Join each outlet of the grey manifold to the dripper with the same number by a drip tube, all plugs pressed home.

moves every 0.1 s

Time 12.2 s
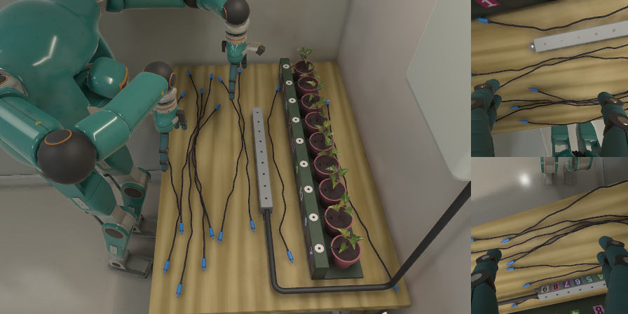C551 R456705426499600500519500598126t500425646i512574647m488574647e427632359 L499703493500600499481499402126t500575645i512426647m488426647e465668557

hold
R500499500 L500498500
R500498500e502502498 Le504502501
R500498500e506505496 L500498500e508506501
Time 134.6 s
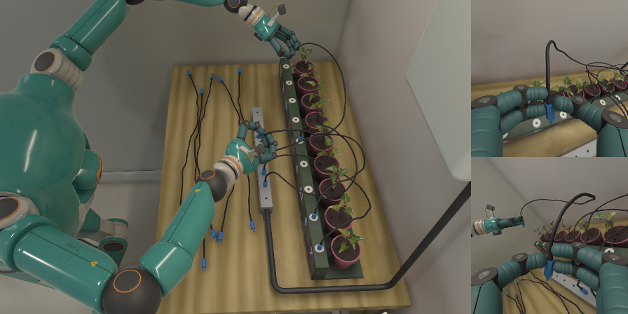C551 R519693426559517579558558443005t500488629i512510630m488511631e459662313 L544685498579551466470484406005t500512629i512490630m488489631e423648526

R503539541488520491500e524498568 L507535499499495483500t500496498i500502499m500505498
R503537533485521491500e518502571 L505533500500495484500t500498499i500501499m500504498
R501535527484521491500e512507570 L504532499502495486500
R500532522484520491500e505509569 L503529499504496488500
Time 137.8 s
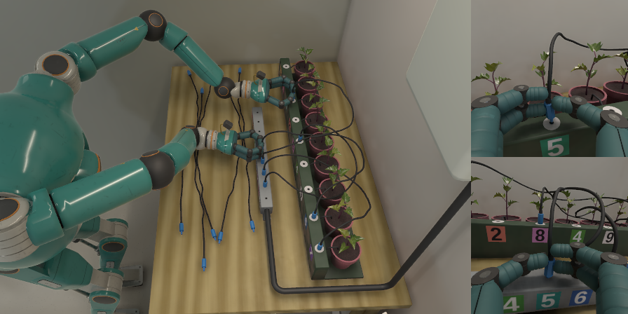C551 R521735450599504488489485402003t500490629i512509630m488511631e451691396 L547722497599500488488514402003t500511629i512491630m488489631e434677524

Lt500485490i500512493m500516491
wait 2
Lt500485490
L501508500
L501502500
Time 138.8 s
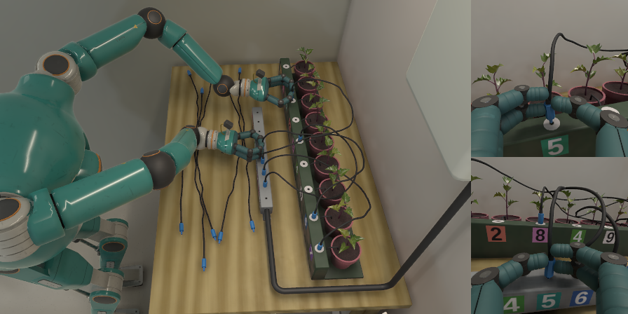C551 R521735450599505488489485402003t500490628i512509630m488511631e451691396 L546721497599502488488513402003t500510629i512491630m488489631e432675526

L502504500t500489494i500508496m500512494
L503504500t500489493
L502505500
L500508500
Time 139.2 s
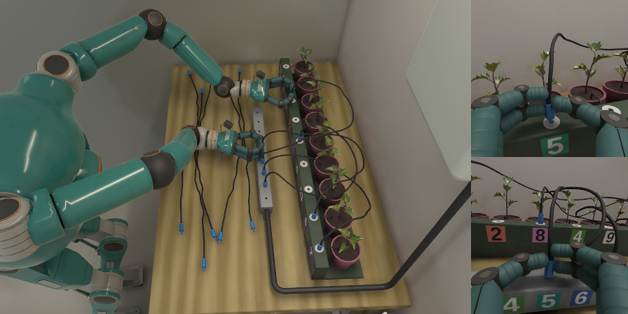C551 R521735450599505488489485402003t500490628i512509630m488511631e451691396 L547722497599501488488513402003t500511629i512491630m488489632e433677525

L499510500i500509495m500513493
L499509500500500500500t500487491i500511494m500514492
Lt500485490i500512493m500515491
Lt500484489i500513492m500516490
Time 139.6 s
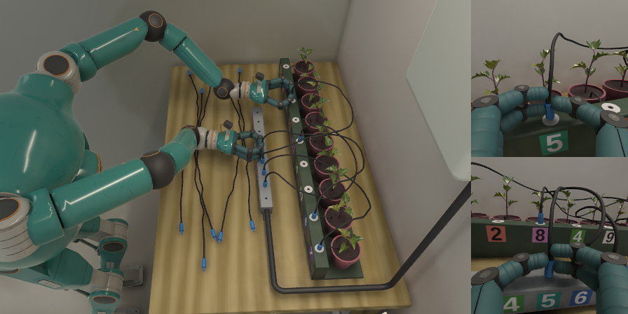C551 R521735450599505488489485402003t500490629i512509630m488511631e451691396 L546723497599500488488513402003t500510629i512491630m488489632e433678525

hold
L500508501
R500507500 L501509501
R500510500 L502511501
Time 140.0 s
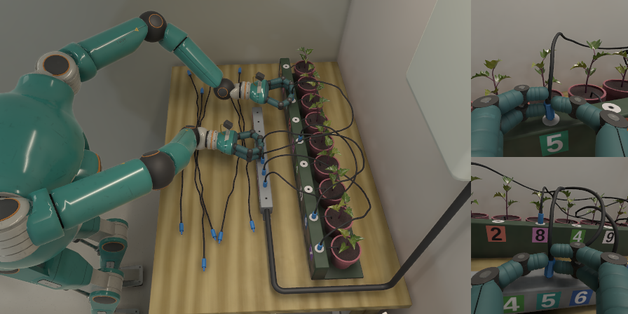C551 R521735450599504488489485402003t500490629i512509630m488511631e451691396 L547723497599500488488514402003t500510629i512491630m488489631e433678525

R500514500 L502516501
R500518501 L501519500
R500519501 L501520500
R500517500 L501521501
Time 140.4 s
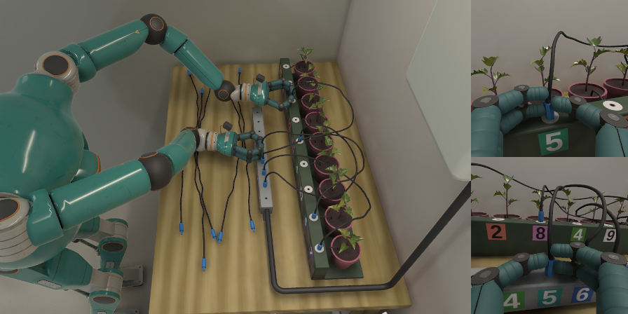C551 R521736450599503488488485402003t500490629i512509630m488511631e450693397 L547725496599499488488514402003t500510629i512491630m488489631e434680524

L500518501
R500514500 L500516501
R500507500 L500509501e500496500
R500502500 L500503501
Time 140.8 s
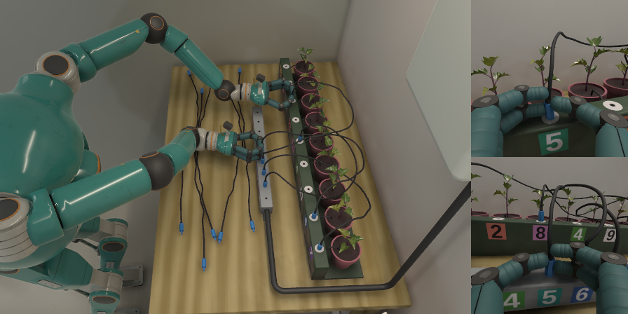C551 R520736450599504488489485402003t500490629i512509630m488511631e450693396 L547725496599500488488514402003t500510629i512491631m488489631e434679524

R500501500 L500502501
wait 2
R500501500 L500501501t500485490i500512492m500515491
R500500500t500508494i500494496m500491495 L500499501t500492494i500506495m500509494
Rt500498499i500503499m500500498 Lt500502499i500497499m500500498
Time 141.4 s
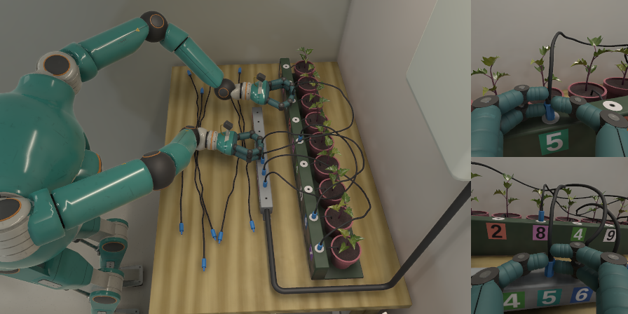C551 R520736450599505488489484402003t500490629i512509630m488511631e451692396 L547725497599501488488513402003t500510629i512491630m488489631e434678524

R499500500t500492502i500508501m500506500 L499499501t500508501i500492500m500494499
R494499500t500492502i500508501m500506500 L493498501t500508501i500492500m500493499
R487498501t500493502i500506501m500506500 L487496501t500507501i500494500m500494500
R485496502t500497500i500502500m500502500 L488485501t500502500i500498500m500497500
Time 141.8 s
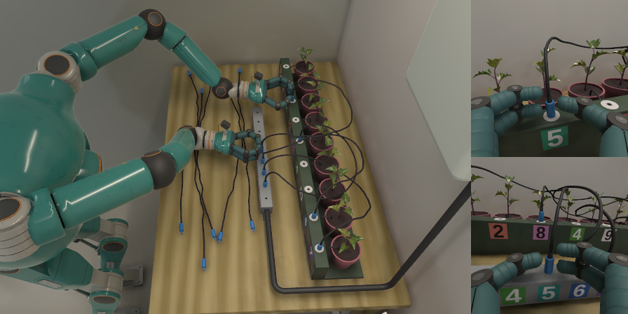C551 R518735451599505488489484402018t500482630i512517631m488517631e451690396 L544723497599501488488513402018t500518629i512483630m488483630e432676526

R485494501501499501500t500500499 L491471501
R485492499504495503500 L490463501503503502500t500499500m500501500e483471511
R485491498508490506500 L488464501508505503500
R487491497512485509500 L487467502511507504500
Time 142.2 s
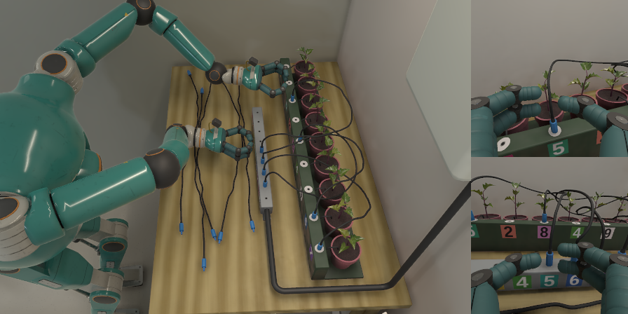C551 R511732451599511496497490400018t500482629i512517631m488517631e456684391 L540709498599503484484519403018t500518629i512483630m488483630e424665531

R489492496514481510500 L487473503513509505500
R489492495514479510500 L486475503515510505500
R489493494513479510500 L483475503516510505500
R489493493512478510500 L480475504517511506500
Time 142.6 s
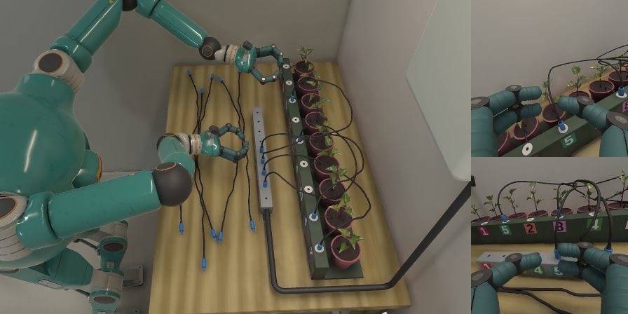C551 R506728449593523529527513405018t500482629i512517631m488517631e465674372 L533697499595515473469537413018t500518629i512483630m488483630e413657536

R489492491511477509500 L478476505518511507500
R489492489509476507500e506484447 L475477506519511508500
R489493488508475506500 L471478507520511508500
R488493485506475506500 L467481509521511509500
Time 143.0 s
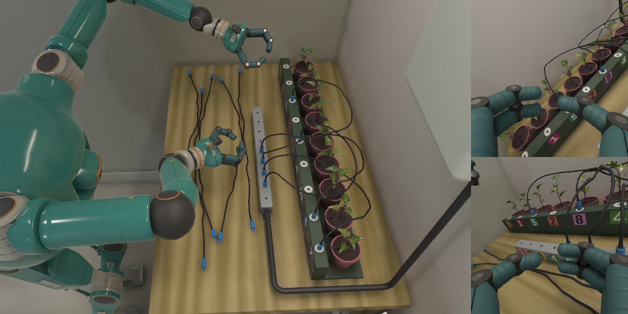C551 R501725446576526559552529420018t500482629i512517631m488517631e468667348 L523688501588532465453554430018t500518629i512483630m488483630e399653540

R487493482504475505500 L465483510522512509500
R487493480502475503500 L462487513523511510500
R487494478499476502500 L460492515523510511500
R486494475496476501500 L458496519523510511500
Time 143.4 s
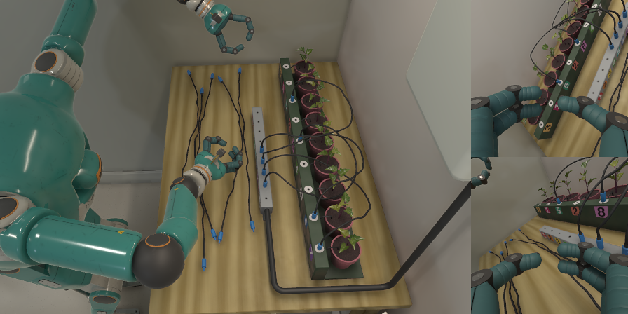C551 R494722438544527586577537449018t500482629i512517631m488517631e464666324 L505681508575558468434566464018t500518629i512483630m488483630e387652542

R485495472493476499500 L456501521523509511500
R484496468489477498500 L455508524523508512500
R483497465486478497500 L455513527522507513500
R482498463484479496500 L457518530520505513500
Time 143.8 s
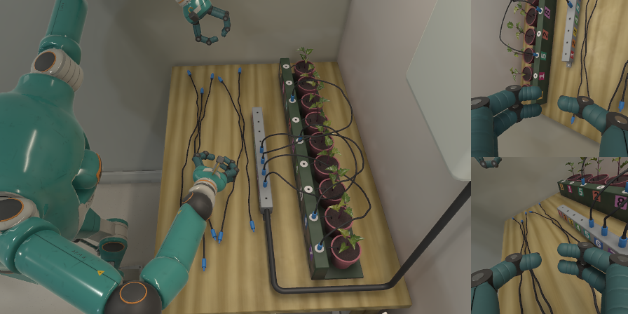C551 R486720424514540591592529473018t500482629i512517631m488517631e456670305 L484684519561578483421561495018t500518629i512483630m488483630e377653543

R481500463482480496500 L460523530518504512500e480508501
R479501465481481496500 L464527530516502512500
R479502467480482496500 L468529530513500512500
R479504468479483495500 L472533530511498512500
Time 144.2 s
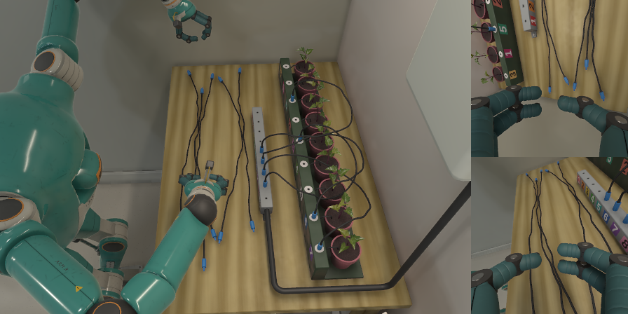C551 R476721408493564577598519493018t500482629i512517631m488517631e450664298 L468695533546589502412545511018t500518629i512483630m488483630e368656543

R480506469478485495500 L475534529509497512500
R480509471477486495500 L479535527507496512500
R481511474476487495500e502479510 L482537525504494512500
R482514477476487494500e506480516 L486539523501492512500
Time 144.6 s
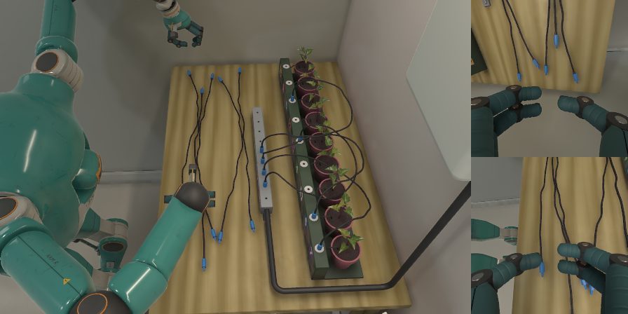C551 R467725394485586548599511509018t500482629i512517631m488517631e448655299 L458711545529595514404527510018t500518629i512483630m488483630e366656543

R485516480476488493500 L489539521499491512500
R487518484477490493500 L492538517497490512500
R489519488479491493500 L494537513495490512500
R493518492482492493500 L497531509494490511500
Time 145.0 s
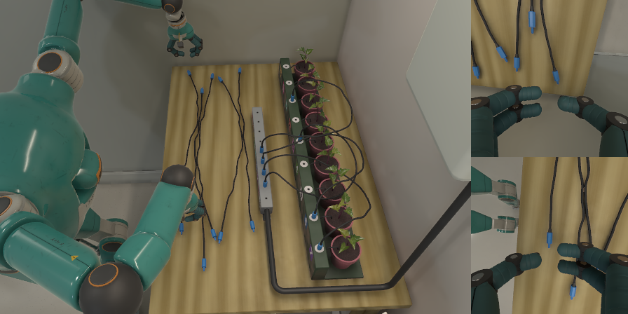C551 R461733385490599514597506522018t500482629i512517631m488517631e453650308 L453728553508599512401509495018t500518629i512483630m488483630e375655544

R496516496485494494500 L499526506494491509500
R497513499489496495500 L500519503495493507500
R498510500493497496500e507496519 L501513501496495504500
R499505500496498498500 L500507500498497502500
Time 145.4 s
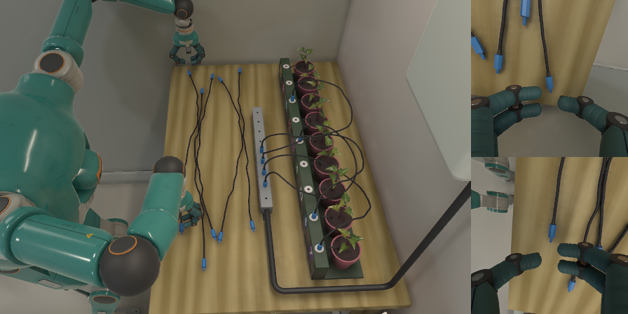C551 R460739384498600496596503529018t500482629i512517631m488517631e458648319 L453737554496600504401497483018t500518629i512483630m488483630e384656544

R500501500
hold
hold
hold
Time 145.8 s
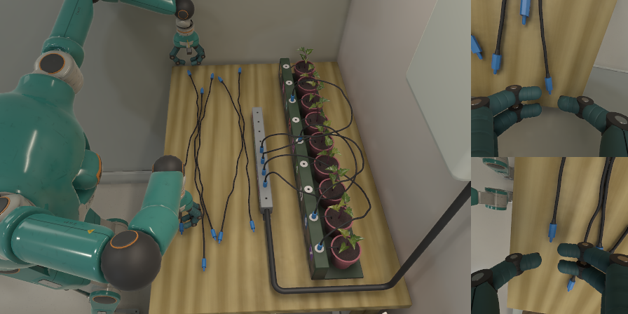C551 R460739384498600495596503529018t500482629i512517631m488517631e458648320 L453738554496600504402497482018t500518629i512483630m488483630e385656544

hold
R499504507 L501508495500501500500
R498507513 L502517491
R498512515 L502521493500501500500
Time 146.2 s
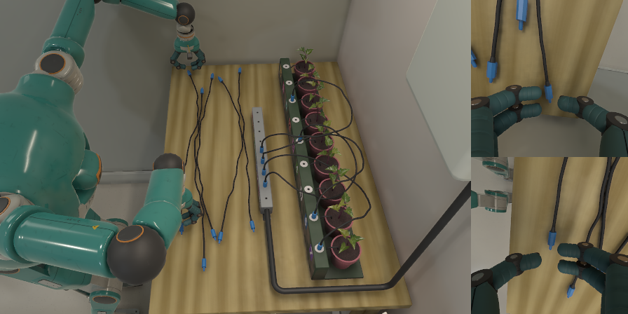C551 R460740387498600495596503529018t500482629i512517631m488517631e460649323 L453741552496600504401496483018t500518629i512483630m488483630e386657544

R498515515500501500500 L501521497500501500500
R498516511 L500518499
R499516506 L500515500
R500515502 L500512500
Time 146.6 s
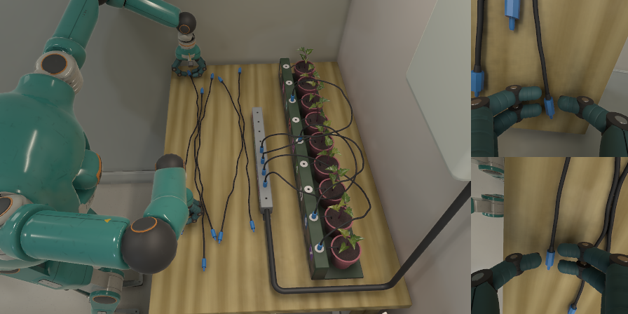C551 R459747391498600494596504528018t500482629i512517631m488517631e463654329 L454749552496600504401496484018t500518629i512483630m488483630e389658543

R500514500 L500510500
R500512500 L500506500
R500510500
R500506500
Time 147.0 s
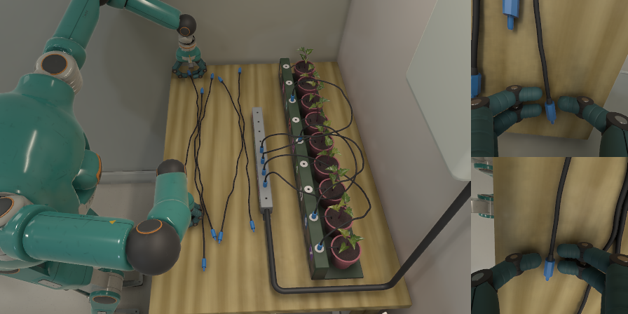C551 R459752391498600495596503528017t500482629i512516629m488517630e464657330 L454751552496600504401497484018t500518629i512483629m488483630e390658543

R499504500500500501500 Li500499502m500499501
Ri500501502
R499503500t500500501 Li500499503
Rt500504501i500498502m500497501 Lt500496500i500502502m500503501
Ri500497502m500496501 Lt500495500i500504501m500504500
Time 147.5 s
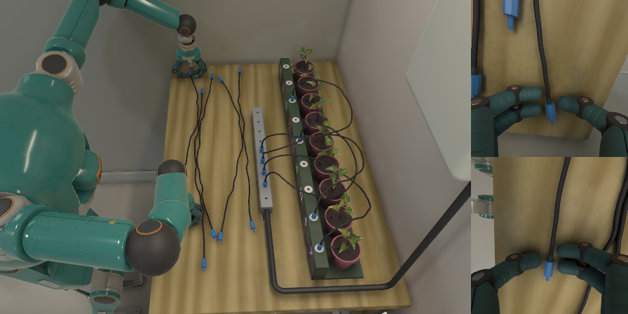C551 R459752391498600495596503528016t500483629i512516629m488516630e464657329 L454751552497600504401497484017t500518629i512484630m488484630e390658543

Rt500504500 Lm500505500
Rt500504500i500496501m500495500 Lt500496500i500504501m500505500
Ri500496501 Li500504501
Rt500500501i500496501 Lt500502500i500499501m500500501
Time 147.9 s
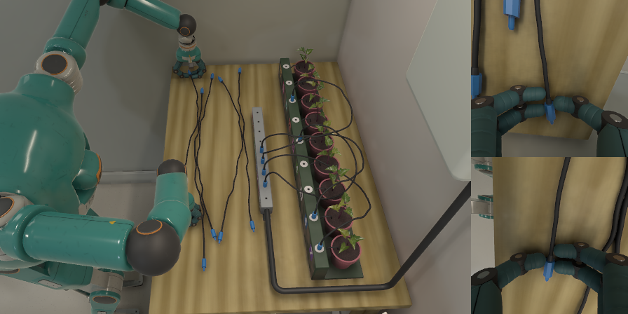C551 R460752392498600495596503528008t500487629i512513630m488512630e464657329 L454751552496600504401497484008t500513629i512488630m488488631e390658543

Rt500502499i500499500m500498499 Lt500495497i500504499m500505498
Rt500508495i500494497m500492496 Lt500489493i500509496m500510495
Rt500514490i500489494m500488493 Lt500485490i500512494m500513492
R499503499t500514491 Lt500487492m500513494
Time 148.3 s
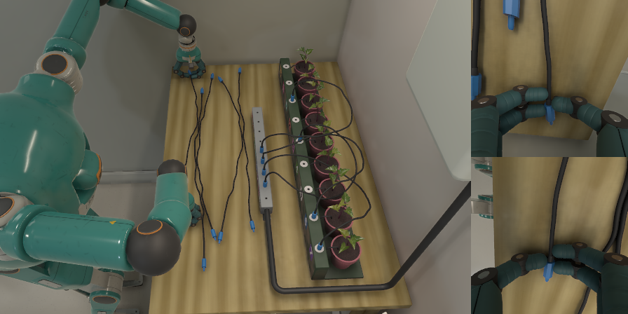C551 R460752392498600495596503528005t500488628i512511629m488511630e464657329 L454752552496600504401497484004t500511628i512490629m488489630e390658543

R499502499t500512492i500491496 L498501500i500508496m500512494
R499498499t500511493m500489495 L499497500t500490494m500511495
R499493499t500511494i500493497 L499493500t500490495i500506497m500511495
R500487500t500509495i500494497m500490496e497489498 L500487500t500492496i500505498m500510496
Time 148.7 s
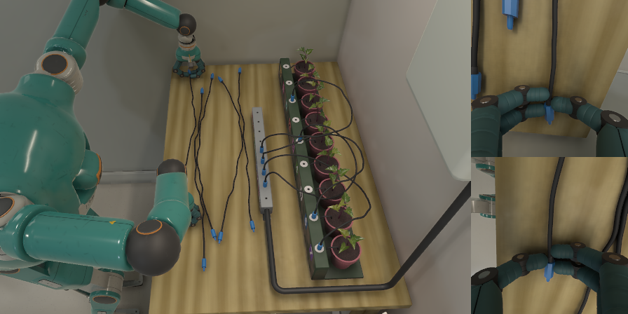C551 R459751391498600495596504528004t500489628i512509629m488511630e464657329 L454750552496600504401496484003t500510628i512492629m488489630e389658544

R500483500t500506497i500496499m500493497e496486498 L500483500t500496498i500502499m500507497
R500478500t500503499i500498500m500495499 L500477500t500498499i500501500m500505498
R500475500 L500475500t500498499i500501500
R499483500i500498499 L500484500i500501500m500505498
